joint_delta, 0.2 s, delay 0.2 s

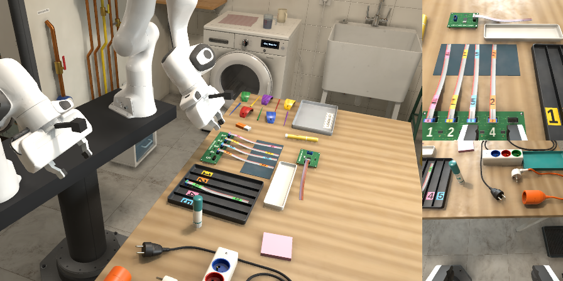R joints 54 -60 -71 164 -94 35 -132, 470 -359 208, 62 11 -78, 17 -99 0, 80. L joints -9 12 30 134 -94 25 -64, 580 153 125, 64 12 -76, 19 -98 0, 28. Camera 1141 -875 747, -43 75 -51, 86 52 4

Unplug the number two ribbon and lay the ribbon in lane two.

L524609481466354546626500
